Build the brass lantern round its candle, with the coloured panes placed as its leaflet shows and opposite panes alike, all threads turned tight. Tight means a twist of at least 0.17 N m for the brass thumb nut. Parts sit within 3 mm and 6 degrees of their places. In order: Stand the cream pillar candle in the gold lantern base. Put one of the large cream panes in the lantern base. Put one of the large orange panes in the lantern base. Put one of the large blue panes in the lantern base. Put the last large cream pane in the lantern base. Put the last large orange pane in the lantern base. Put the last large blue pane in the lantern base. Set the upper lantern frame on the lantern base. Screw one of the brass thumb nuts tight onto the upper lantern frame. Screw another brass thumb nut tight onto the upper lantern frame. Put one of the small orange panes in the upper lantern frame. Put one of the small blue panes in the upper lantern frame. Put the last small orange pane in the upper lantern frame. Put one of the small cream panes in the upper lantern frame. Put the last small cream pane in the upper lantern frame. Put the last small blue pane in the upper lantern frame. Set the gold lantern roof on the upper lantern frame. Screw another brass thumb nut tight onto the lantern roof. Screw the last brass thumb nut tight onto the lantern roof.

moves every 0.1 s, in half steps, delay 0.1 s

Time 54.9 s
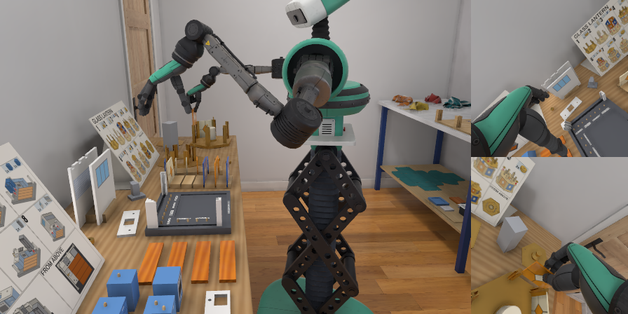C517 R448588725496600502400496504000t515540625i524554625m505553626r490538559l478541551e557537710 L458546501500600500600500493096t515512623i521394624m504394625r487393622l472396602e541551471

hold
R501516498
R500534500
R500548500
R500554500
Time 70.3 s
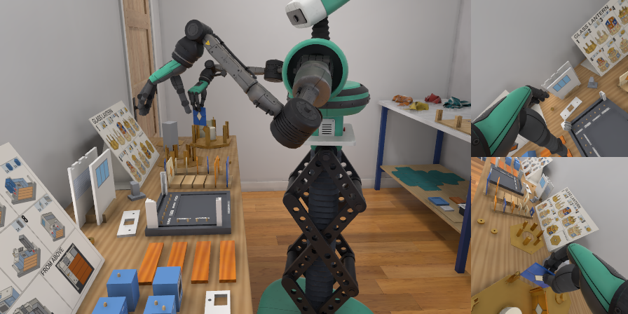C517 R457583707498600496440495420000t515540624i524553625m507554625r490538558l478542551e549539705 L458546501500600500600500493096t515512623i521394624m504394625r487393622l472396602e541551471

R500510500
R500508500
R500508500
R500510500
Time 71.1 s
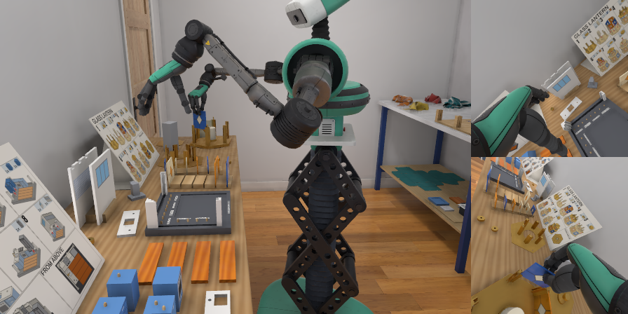C517 R457587707498600496440495420000t515540624i524553625m507554625r490538558l478542551e549541705 L458546501500600500600500493096t515512623i521394624m504394625r487393622l472396602e541551471

R500516500
R500536500
R500550500
R499554502
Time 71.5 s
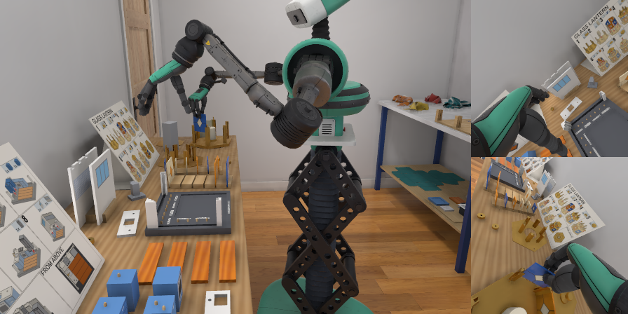C517 R457593707498600496440495420000t515540624i524553625m507554625r490538558l478542551e549542704 L458546501500600500600500493096t515512623i521394624m504394625r487393622l472396602e541551471

R502556501
R500552500
R500540500
R500528500
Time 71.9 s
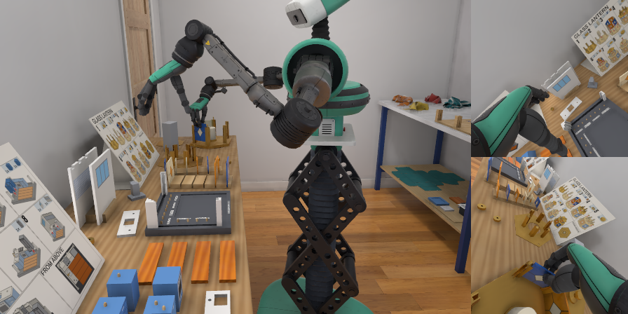C517 R457604707498600495440495420000t515540624i524553625m507554625r490538558l478542551e547547702 L458546501500600500600500493096t515512623i521394624m504394625r487393622l472396602e541551471

R500514500
R500504500
hold
hold
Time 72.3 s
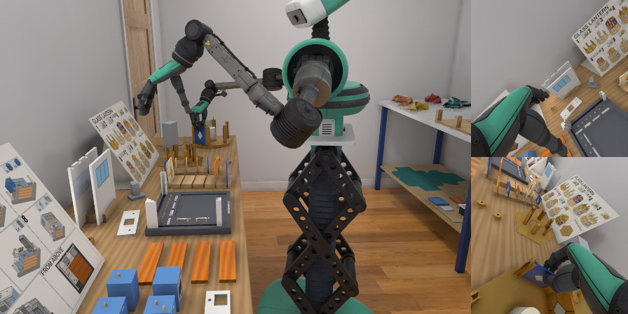C517 R457607707498600495440495420000t515540624i524553625m507554625r490538558l478542551e546548700 L458546501500600500600500493096t515512623i521394624m504394625r487393622l472396602e541551471

Rt502514495i498493498m499494497
Rt500505498i499498499m500498499
Rt500499500i500501500m500501500
Rt500499500i500501500m500501500
R502500501t500498500i500502500m500502500
Rt500498500i500502500m500502500
Rt500494500i500506500m500506500r500500501l500499501
Ri500507500m500506500r500500502
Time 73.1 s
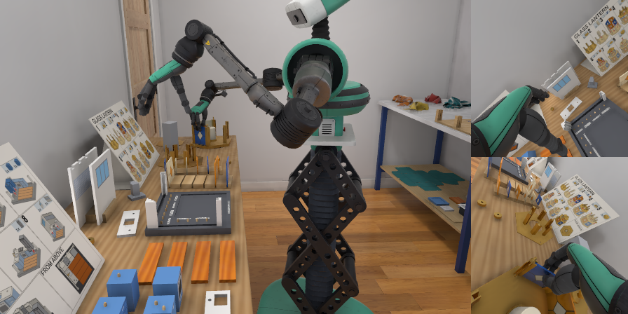C517 R457607707498600496440495420005t515537624i524556625m507557625r490538558l478542551e546548701 L458546501500600500600500493096t515512623i521394624m504394625r487393622l472396602e541551471

Rr500501505l501498505
Rt500498500l501499503
Rl501499506
Rr500500502
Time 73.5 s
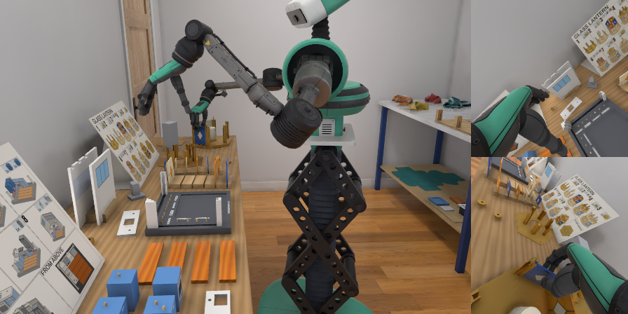C517 R457607707498600496440495420016t515532624i524563625m507563625r490539563l479540555e546548701 L458546501500600500600500493096t515512623i521394624m504394625r487393622l472396602e541551471

Rr500500502l500499504
Rl500500502
Rr500501501l500500501
R500496500r500501501
R500480500
R500464500
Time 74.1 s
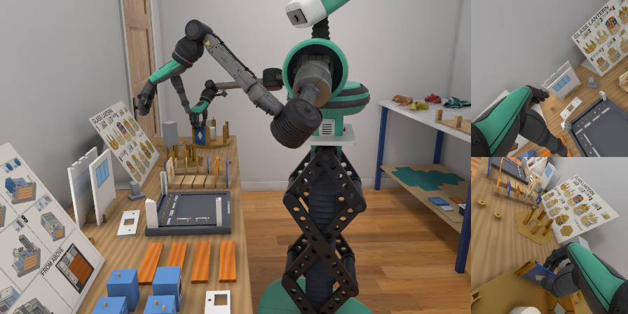C517 R457607707498600495440495420016t515531624i524563625m507563625r490540566l479539559e546548701 L458546501500600500600500493096t515512623i521394624m504394625r487393622l472396602e541551471

R500450500
R501438496e511474516
R500420487500502500500e517468520
R497412470500506500500e522470521
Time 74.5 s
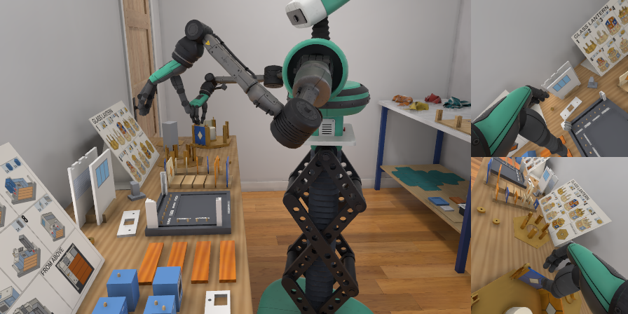C517 R457597707498600496440495420016t515531624i524563625m507563625r490540566l478539559e548544703 L458546501500600500600500493096t515512623i521394624m504394625r487393622l472396602e541551471

R494438431500514500500e529484522
R489470394500522500500
R488494376501526498500
R489500374500528500500
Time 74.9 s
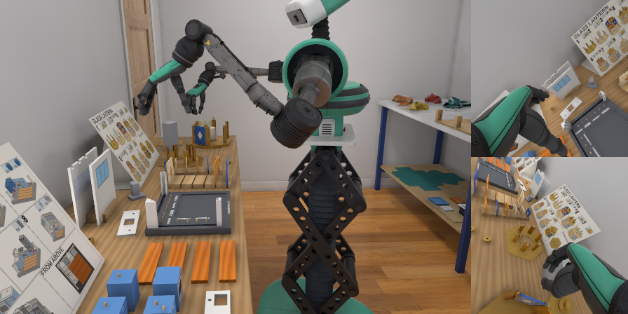C517 R456584693498600497432496427016t515531624i524563625m507563625r490540566l478539559e554540708 L458546501500600500600500493096t515512623i521394624m504394625r487393622l472396602e541551471

R487502373498528499500
R489502374498526499500e478498489
R486500375500526500500e470496483
R488500376500528500500e459498474
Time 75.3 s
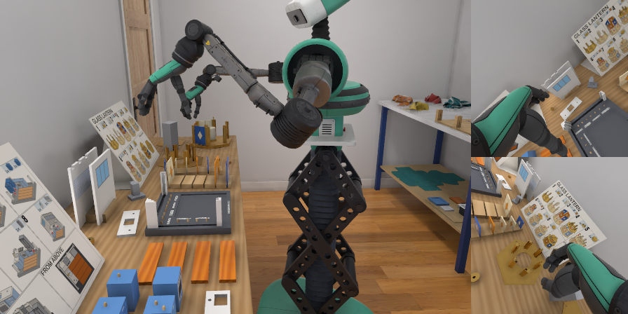C517 R453585666498600498419498442016t515531624i524563625m507563625r490540566l478539559e552541707 L458546501500600500600500493096t515512623i521394624m504394625r487393622l472396602e541551471

R489502374500528500500
R487502373500528500500
R486500375498528499500
R488500376498528499500
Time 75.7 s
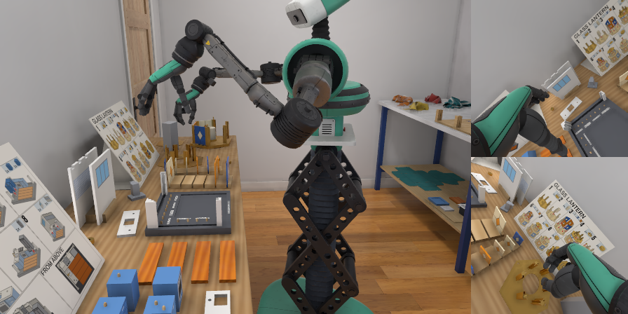C517 R450585639498600499409498460016t515531624i524563625m507563625r490540566l478539559e542542699 L458546501500600500600500493096t515512623i521394624m504394625r487393622l472396602e541551471

R488502376500526500500e433500423
R488502376501526498500e434498411
R488500376501528498500e438498399
R489502374500528500500e445498389
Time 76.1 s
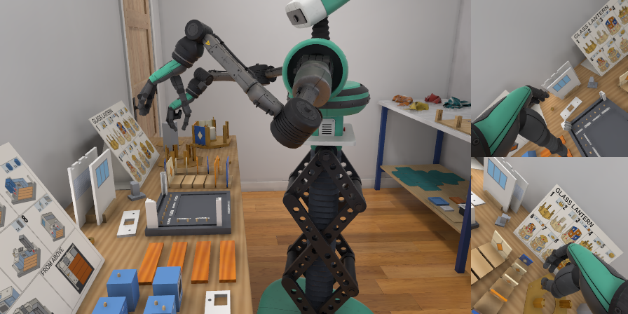C517 R447585612499600500402499479016t515531624i524563625m507563625r490540566l478539559e527542683 L458546501500600500600500493096t515512623i521394624m504394625r487393622l472396602e541551471

R488506376500526500500e454498381
R489512382500526500500e467500378
R491538411500520500500e483510402
R495562446500512500500e495512436
